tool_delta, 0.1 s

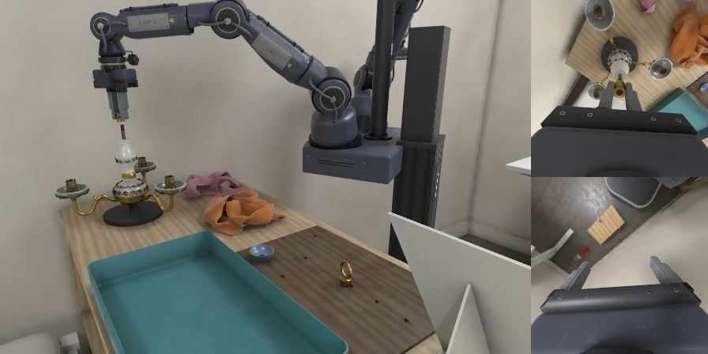R 534 84 1639, 0 100 0, -100 0 4, 110. L -401 133 1042, 0 100 0, 92 0 -40, 20. Base. Camera 430, -1 29 96, 100 2 0

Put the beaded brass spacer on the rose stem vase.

R500500500 L499501500500500500480 B500500500
